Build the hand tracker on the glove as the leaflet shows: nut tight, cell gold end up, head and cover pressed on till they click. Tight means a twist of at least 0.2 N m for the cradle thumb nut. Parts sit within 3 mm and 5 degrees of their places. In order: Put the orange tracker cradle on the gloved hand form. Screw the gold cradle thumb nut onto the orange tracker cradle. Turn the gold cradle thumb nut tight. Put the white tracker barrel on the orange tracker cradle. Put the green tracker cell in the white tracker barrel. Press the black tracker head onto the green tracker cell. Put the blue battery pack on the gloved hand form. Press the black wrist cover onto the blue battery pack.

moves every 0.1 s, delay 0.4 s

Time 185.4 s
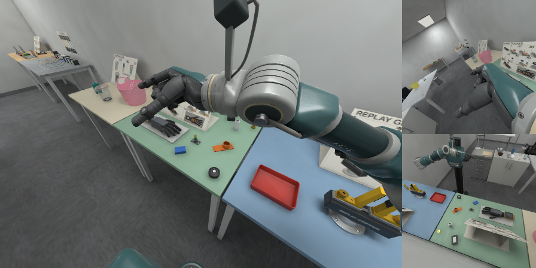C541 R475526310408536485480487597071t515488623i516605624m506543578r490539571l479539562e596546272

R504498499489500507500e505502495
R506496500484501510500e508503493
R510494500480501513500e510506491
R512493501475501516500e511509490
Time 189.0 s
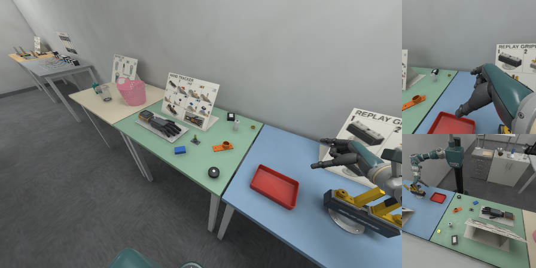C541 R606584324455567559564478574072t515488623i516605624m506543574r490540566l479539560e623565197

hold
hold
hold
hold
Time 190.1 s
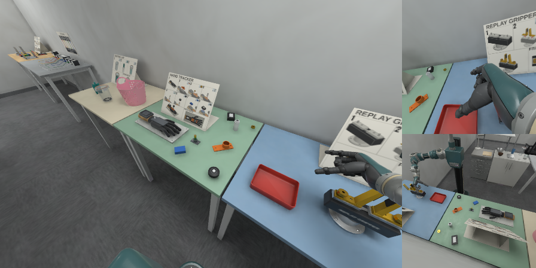C541 R608588320448562559574499567072t515488623i516605624m506543574r490540566l479539560e622562193

R508475499500498500500t500509501i499492501
R520465499500497500500t500511501i500489501
R530464498500495500500t500512500i500488500
R536466498500495500500t500511500i500489500
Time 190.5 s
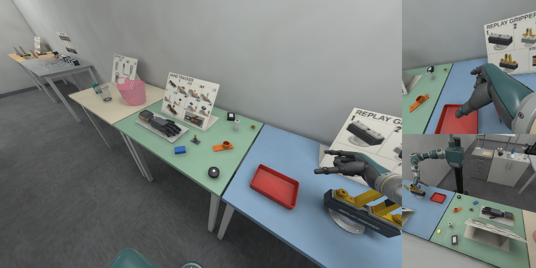C541 R608587320447562558574499568071t515488623i516605624m506543574r490540566l479539560e622562193

R534469498500495500500t500507501i500492501r500500499
R528476498500496500500t501523499i501477499m500500498r500500497l500500498
R522482498500497500500t500505500i500495500m501500500r500500499l501500500
R513491499t501518498i501484498m500500498r500500499l500500499
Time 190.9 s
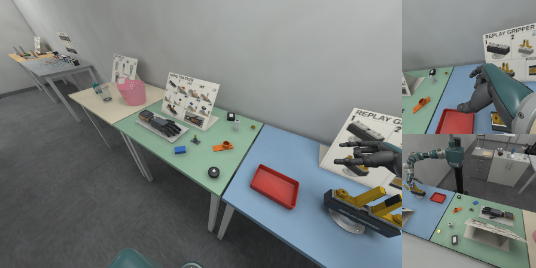C541 R620573319444562555570499572049t515502624i515590625m506543574r490540566l479539560e623559194

Rt499491500i499511500m500500501r500500502l500500501
hold
Rr500500501
R498499499
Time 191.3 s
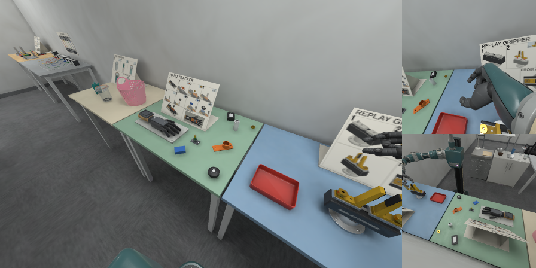C541 R629566318441562553567500575029t516516624i516576625m506543573r490540565l479539559e623559197

hold
B500504502
B499513507
B498526514
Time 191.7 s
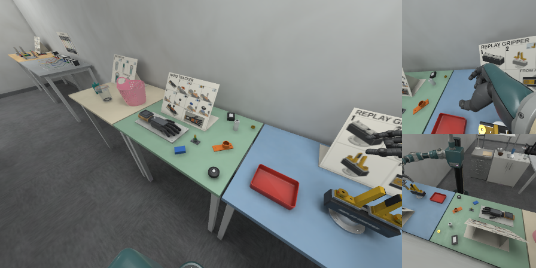C541 R630566318442562553567500574041t515508625i515585625m506543574r490540566l478539559e623559197

B497539521
B496550526
R497499501 B495559531
B494565534
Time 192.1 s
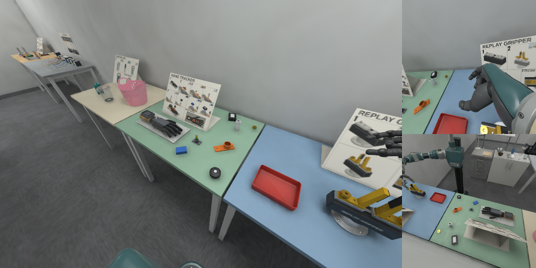C541 R629566318441562553567500574041t515508624i515586625m506543574r490540566l478539559e623559196

B493569536
B493570537
B493569537
B493566535
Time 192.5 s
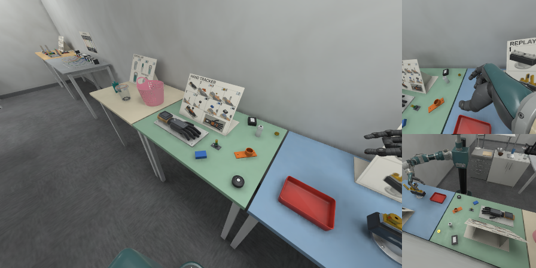C541 R629566319442562553567500575041t515508624i515586625m506543574r490540566l478539559e623558197

B494560531
B495552527
B497542522
B498531517
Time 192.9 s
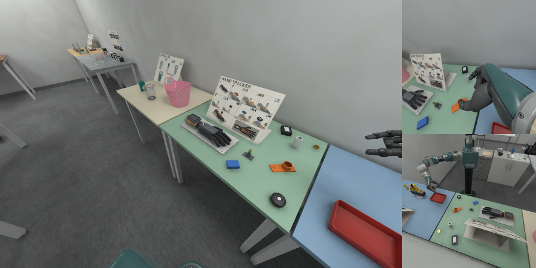C541 R630566318442562553567500574041t515508624i515586625m506543574r490540566l478539559e623558196

B499518510
hold
hold
hold
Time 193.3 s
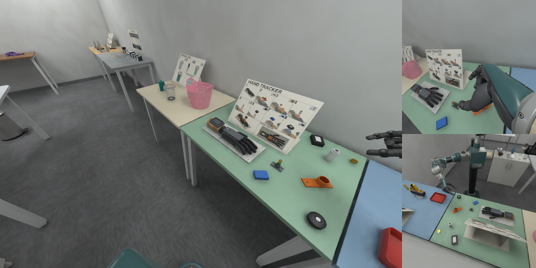C541 R630566318442562553567500574041t515508624i515586625m506543574r490540566l478539559e624559196

hold
hold
hold
hold
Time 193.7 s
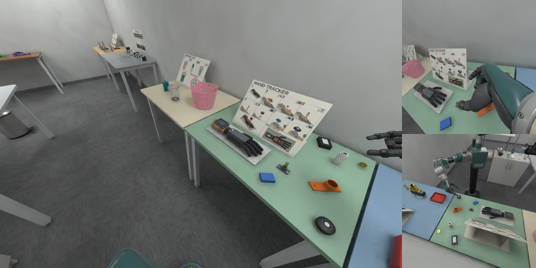C541 R630566318442562553567500574041t515508624i515586625m506543574r490540566l478539559e623559197

hold
R508516498500499500500
R518533497500498500500
R525549496500498500500
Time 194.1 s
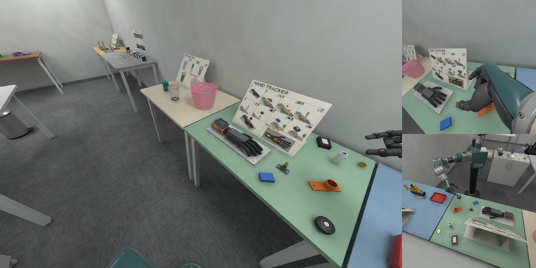C541 R629566318442562553567500574041t515508624i515586625m506543574r490540566l478539559e623559197

R525552496501497500500
R523555496500497500500
R522554496500497500500
R522555496500497500500
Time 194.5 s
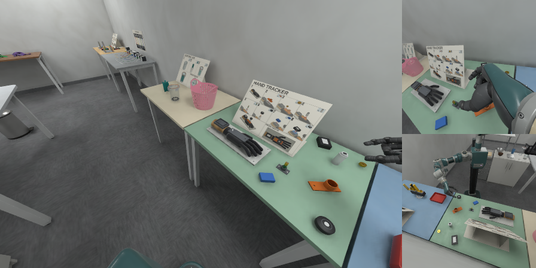C541 R634574318441562552565500576041t515508624i515586625m506543574r490540566l478539559e623560197

R521555497500497500500e496523517
R518553499500498500500e496523521
R514547501500498500500e495522523
R505537504
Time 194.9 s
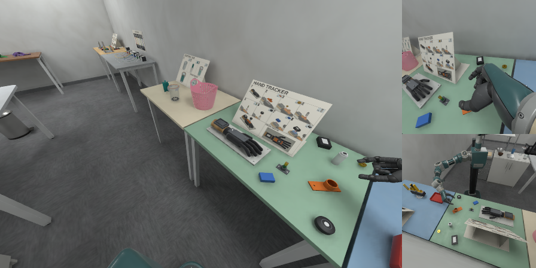C541 R646599316438561549562500579041t515508624i515586625m506543574r490540566l478539559e622571200

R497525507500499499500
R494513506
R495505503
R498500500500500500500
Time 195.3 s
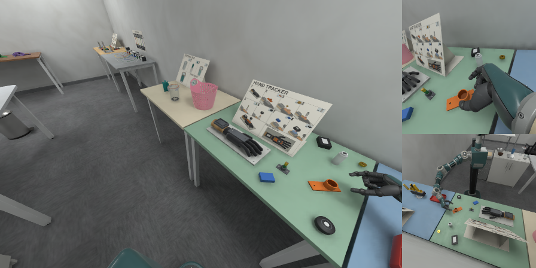C541 R651619316436561547559500581041t515508624i515586625m506543574r490540566l478539559e620579208

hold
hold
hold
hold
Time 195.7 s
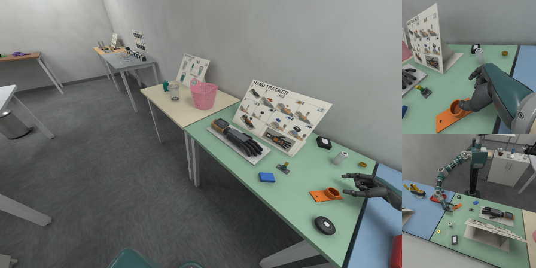C541 R650622317436561546559500581041t515508624i515586625m506543574r490540566l478539559e619581210

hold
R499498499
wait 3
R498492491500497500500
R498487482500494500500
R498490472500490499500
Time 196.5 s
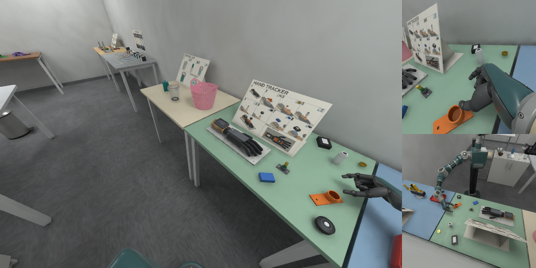C541 R650622317436561546559500581041t515508624i515586625m506543574r490540566l478539559e619581210

R496499469500487499500
R492507476500489499500
R489509487500492500500
R490507495
R494503499
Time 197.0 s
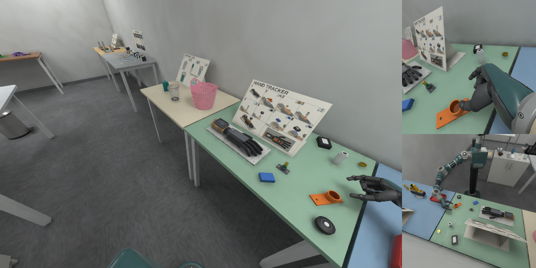C541 R650619309432562540550500586042t515508624i515586625m506544574r490540566l478539559e620580206

hold
hold
hold
R491506504t500503500i500497500
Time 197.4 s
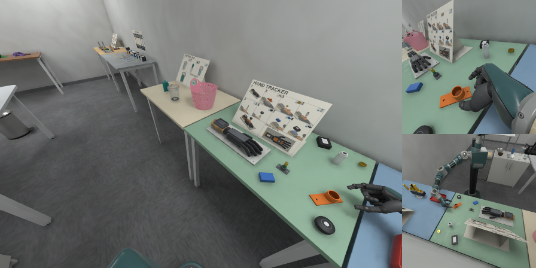C541 R647622304429562533542500591042t515508624i515586625m506544574r490540566l478539559e619581205

R484512508t500504500i500495500
R480517510499500500500t501512500i501488500m500500498r500501498l501500498
R481515509t500504500i500496500m500500501r500501500l501500500e498505503
R483513507t500503500i500495500m500500501r500500501
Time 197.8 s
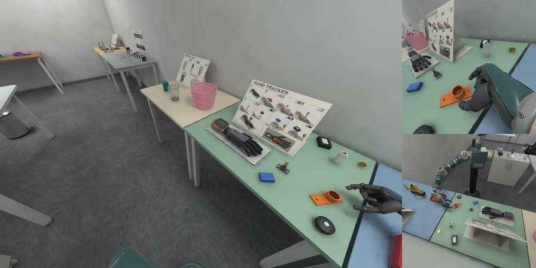C541 R647623304429562533542500591041t515508624i515586625m506544574r490540566l478539559e619581205

R487509505t500502500i500495500
R491506503i500495500
R495503502t500504500i500495500
Rt500505500i500496500
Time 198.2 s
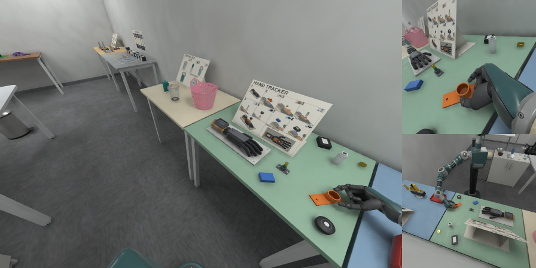C541 R639630308429562533542501591030t515516625i515577625m506543574r490541566l479539559e618584205

Rt500505500i500495500
Rt500504499i500496499r500500499
Rt500512497i501488497m500500497r500500497l500500498
Rt501521495i502480494
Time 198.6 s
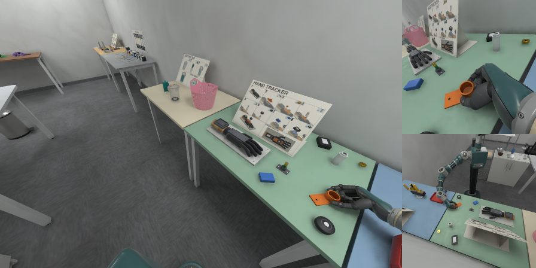C541 R637632310429562533542501591024t515518625i515572625m506543574r490540566l479539559e618585205

Rt502523495i503478494m500500497r500500497l501500497
Rt502523494i503478493m500500497r500500497
R494493503500501500500m500500497r500500497l501500498
R488482509500503500500m500500497r500500497l500500498
R479474519500507499500m500500497r500500497l500500498
R469472529500512499500
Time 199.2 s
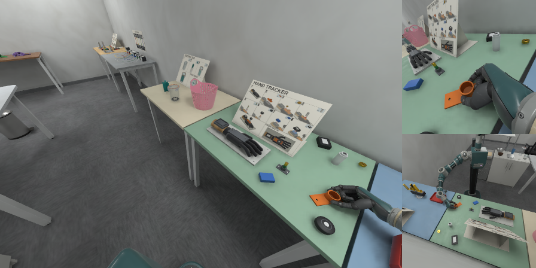C541 R637632310429562533542501591021t515521624i515570625m506544571r490540563l479539556e618585205

R462475534500514500500m500500497r500501497l500501498
R461477535500514500500e507481508
R464481533500513500500m500500497l500501498e508477515
R468484530500512500500e507478519
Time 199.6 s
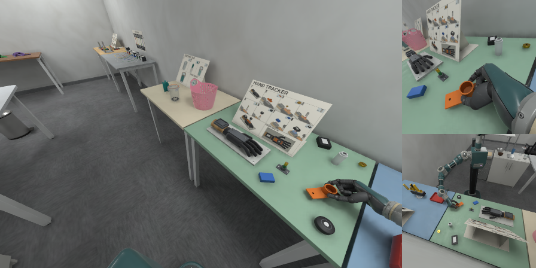C541 R632625315431563537548500588021t515521624i515570625m506544567r490540560l479539554e618582203

R470487526500510500500m500501498r500501499l500501499e504487520
R470488526500509500500e500500520
R467488529500511500500e495517524
R465487533500513500500r499501499e491526530
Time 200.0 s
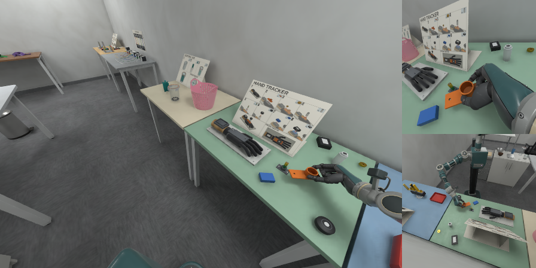C541 R618617329440563549563500577021t515521624i515570625m506544564r490541557l479541552e621574205

R461487537500514500500
R459486540501515500500
R457486542501516500500
R456487542500516500500e473520558
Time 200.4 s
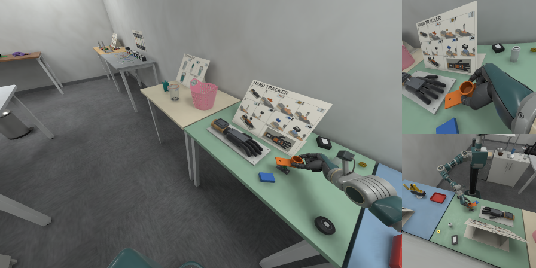C541 R604612343448563558575501566021t515521624i515570625m506545563r490542557l478541551e621576217

R456488542500515499500e469513561
R455489542500515499500e464508562
R455492542500515500500e458506561
R455493542500515500500e451503560
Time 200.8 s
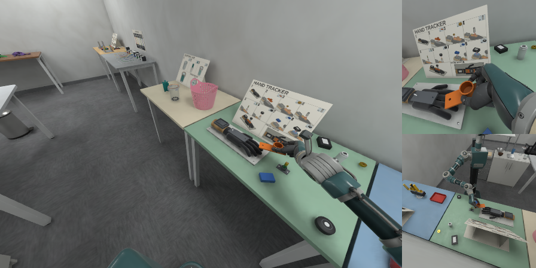C541 R590607357459562567586501552021t515521624i515570625m506545563r490542556l478542551e615585231

R457496540500515499500e448499555
R459500538500514499500e446495549
R468506530500511499500e455495536
R478512520500507500500
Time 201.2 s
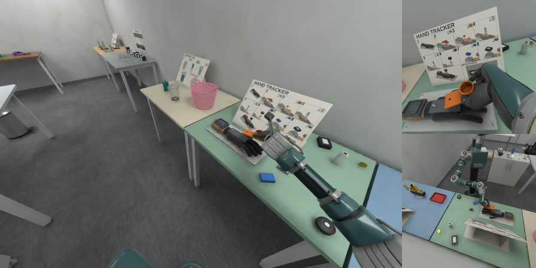C541 R572603377475562574595501531021t515521624i515570625m506545563r490542556l478542551e596589261

R489512509500504500500
R495508503
R499504500
R500502499
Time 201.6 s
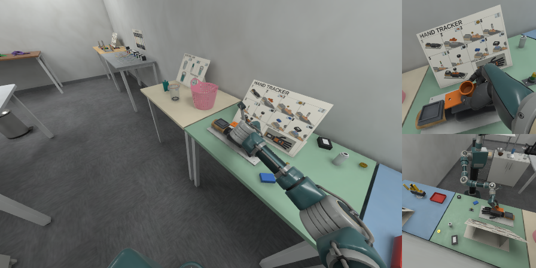C541 R560605389488563577599500516021t515521624i515570625m506545563r490542556l478542551e579588276

hold
hold
hold
Rt501522494i504477493r500501500
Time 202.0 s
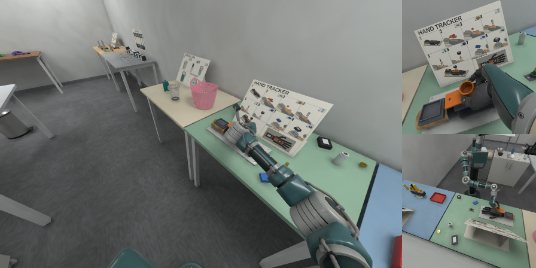C541 R558608390488563577599500515021t515521624i515570625m506545563r490542556l478542551e576589277

hold
R500500499
R500501499
hold
hold
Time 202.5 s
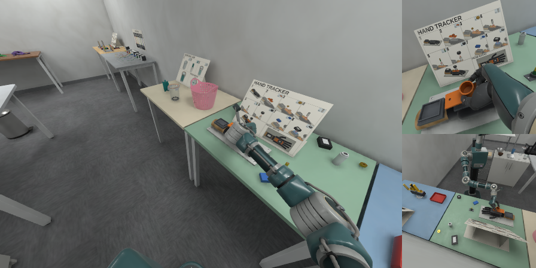C541 R558608390488563577599500515021t515521624i515570625m506545563r490542556l478542551e576589277

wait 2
R500501497501501500500
R501502496501503501500
R502504495501503501500t503522495
R501503496501503501500
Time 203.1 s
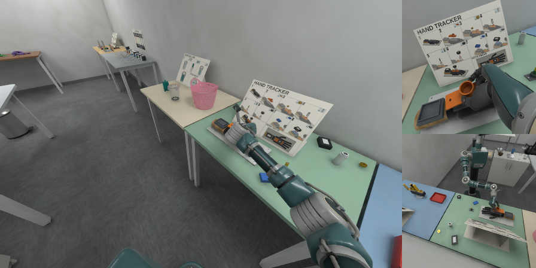C541 R559608390488563577599500515021t514521624i516570625m506545563r490543556l478542551e576589276

R501504495501503501500
R501503495501503501500
R501504496501502501500t504523494i502478493
R500505498
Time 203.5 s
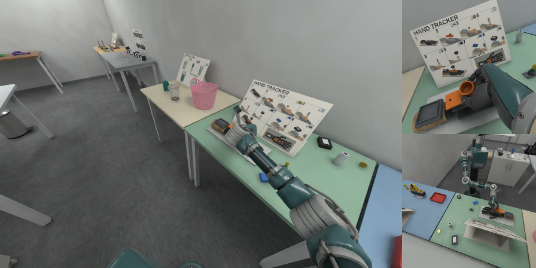C541 R560610389491562578599501511021t514521624i516570625m506545563r490543556l478542551e576591276

R499505499
R499504499
R499504499
R499504500
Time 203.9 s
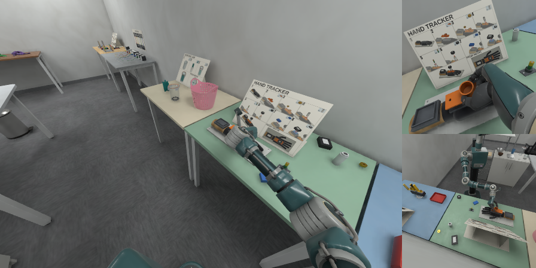C541 R560611387492561579600503508022t515521624i515570625m506545563r490543556l478542551e576592275

R499505500
R499505499
R499505499
R499505499
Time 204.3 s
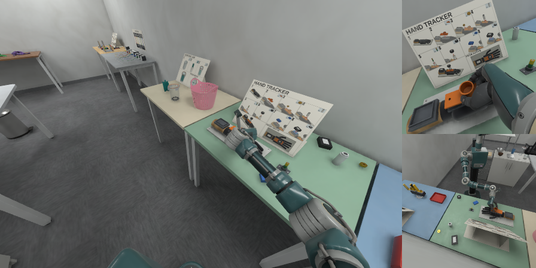C541 R560614387492561579600503508021t516521624i514570625m506545563r490543556l478542551e576593274

R499499499
Rt500523494
hold
hold
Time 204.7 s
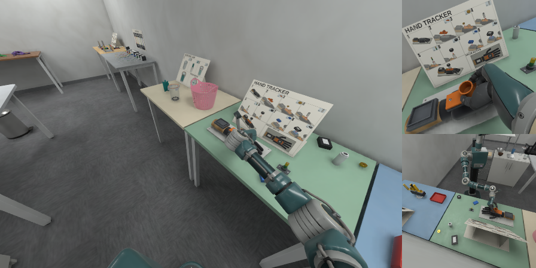C541 R560615388492560579600503508021t516521624i515570625m506545563r490543556l478542551e576594274

hold
hold
R499499499
R499497499
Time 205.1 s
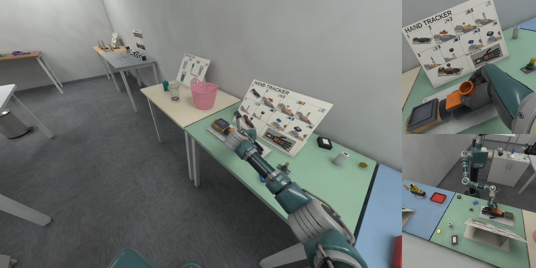C541 R560614387492561579600503508021t516521624i514570625m506545563r490543556l478542551e576594274

R500496499501500501500
R501497498503498503500
R500500498503497504500
R500503499502497502500
R499505499
R499506499
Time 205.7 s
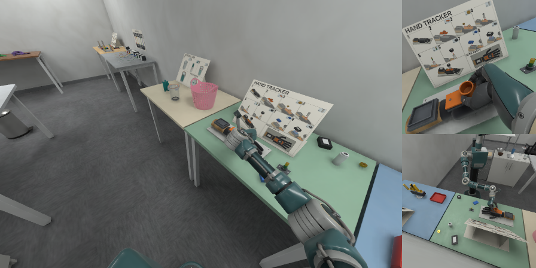C541 R560614387491560580600503508021t515521624i514570625m506545563r490543556l478542551e576594274

R499505499
R499499499t499523494
hold
hold
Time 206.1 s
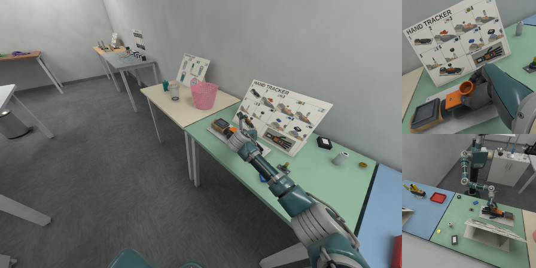C541 R560614387487557581599506511021t516521624i515570625m506545563r490543556l478542551e577595272

hold
hold
hold
R499497498
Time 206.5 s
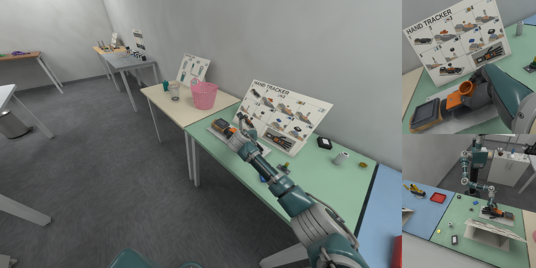C541 R560614387487558581599506511022t515521624i514570625m506545563r490543556l478542551e577595272

R499496498
R499495498
hold
hold
R499498500
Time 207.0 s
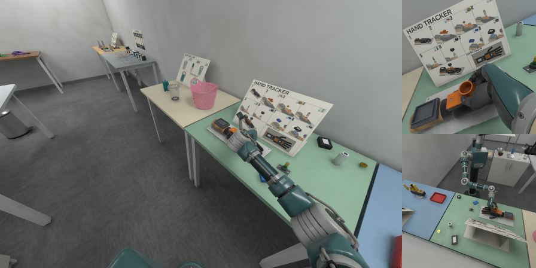C541 R560614387488558581599506511022t515520624i514570625m506545563r490543556l478542551e577595272

hold
hold
hold
hold
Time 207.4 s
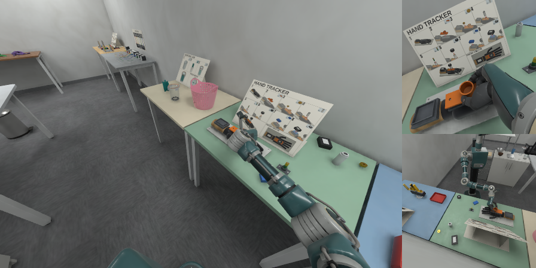C541 R560613387488558581599506511021t514521624i514570625m506545563r490543556l478542551e577595272

R498500500499499498500
R498501501498499496500
R498502501498499497500
R499504500
R499505499
R499505499
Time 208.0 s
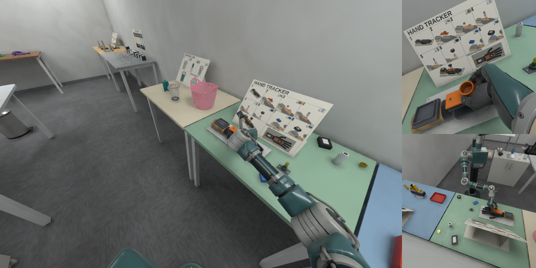C541 R560613387488559580599504512021t514521624i514570625m506545563r490543556l478542551e577594273

R498503499
R498503499
R498503499
R499504499
